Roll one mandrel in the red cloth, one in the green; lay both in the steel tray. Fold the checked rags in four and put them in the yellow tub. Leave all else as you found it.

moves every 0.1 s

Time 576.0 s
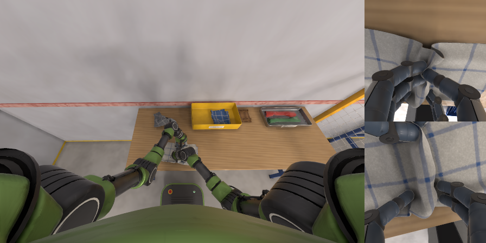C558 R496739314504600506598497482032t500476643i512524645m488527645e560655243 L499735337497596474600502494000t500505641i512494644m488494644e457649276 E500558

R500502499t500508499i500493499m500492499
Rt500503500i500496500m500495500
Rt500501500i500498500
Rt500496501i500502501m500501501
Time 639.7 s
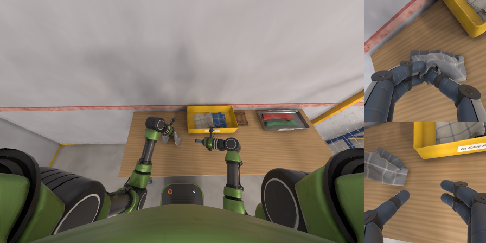C558 R535691334473582550596525510047t500467646i512532647m488531647e554652222 L478683354493581558578541453000t500505641i512493644m488492644e448655249 E500558

hold
hold
R500499498 L500500498
hold
hold
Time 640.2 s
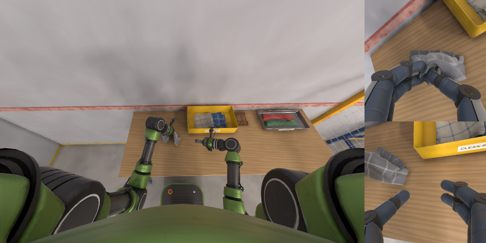C558 R535691334473582550596525510047t500467646i512532647m488531647e554652222 L478683354493581558578541453000t500505641i512493644m488492644e448655249 E500558

hold
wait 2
R500497498503499500500t500499500i500501500m500501500 L500486499504501500500
R500495497505499500500 L500473499507502501500
R500494496507498500500 L500463499510503502500
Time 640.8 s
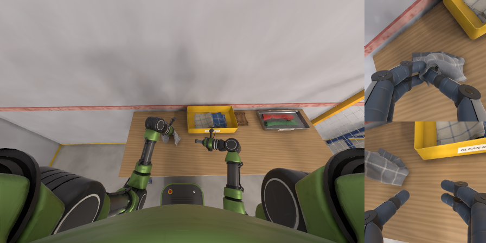C558 R535690333473581552596525511048t500467646i512532647m488532647e553651221 L478680354493579561577543453000t500505641i512493644m488492644e448655248 E500558

R500494496507498500500t500499500i500501500m500502500 L500460499511504502500
R500494496507498499500t500499500i500501500 L500460500511504502500
R500493497507498499500t500498500i500502500 L500460500510504502500
R500493497507498499500i500501500 L500460500510503502500
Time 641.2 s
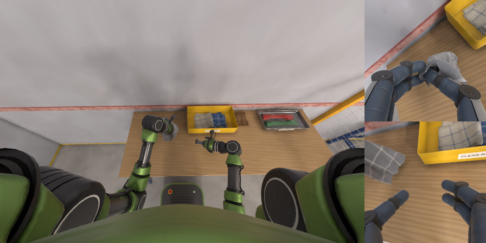C558 R535688333472577558596523515050t500466646i512533647m488533647e552651218 L478666354495570571574550456000t500505641i512493644m488492644e448655248 E500558

R501493496507498500500i500501500 L501459500510503502500
R501494496508498500500i500501500 L502459500511503502500
R500494496508498500500t500499500m500501500 L502459499511504502500
R500494496507498499500i500501500 L502460499511504502500
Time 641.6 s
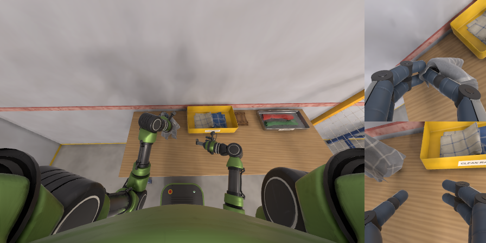C558 R536685332471571564596521520052t500465646i512534647m488534647e551649215 L479652355496561579571558459000t500505641i512493644m488492644e448655249 E500558

R500493496507498499500t500499500i500501500m500502500 L502460499510504501500
R500494496507498500500i500501500 L503463499509503501500
R500494497506499500500 L503466499509503502500
R500496497505499500500 L503472499507502502500
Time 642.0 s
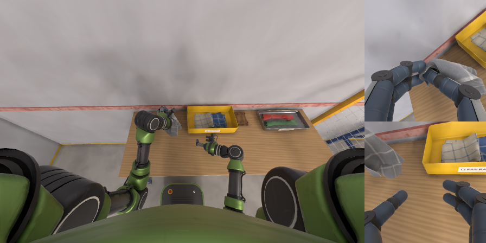C558 R536683331470566569595519523054t500464646i512535647m488535647e550648213 L480638355498552586568563463000t500505641i512492644m488492644e449655251 E500558

R500496498504499500500 L503479498506502501500
L502488498
hold
hold
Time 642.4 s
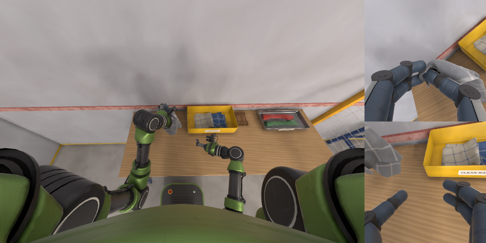C558 R536682331469564571595518525054t500464646i512535647m488535647e549648212 L480633355500547588567565465000t500505641i512492644m488492644e449655253 E500558

hold
L500499499
hold
hold
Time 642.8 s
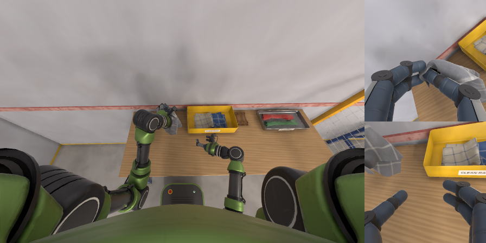C558 R536682331469564571595518525054t500464646i512535647m488535647e549648212 L481633355500547588567565465000t500505641i512492644m488492644e449655253 E500558

hold
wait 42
R500499499501498500500
R499499499503495500500m500499500
R497499499505492501500
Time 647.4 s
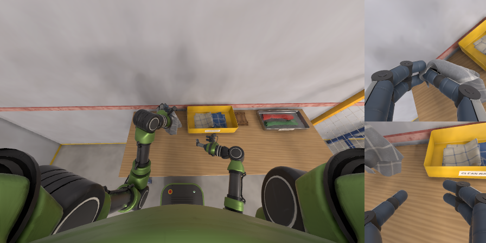C558 R536682331468563571595518527054t500464646i512535647m488535647e549648213 L481633355500547588567565465000t500505641i512493644m488492644e449655253 E500558

R494499499506489502500t500501500i500499500
R492499500508487503500
R490498501509485503500
R488498502509484503500t500504499i500497499m500496499
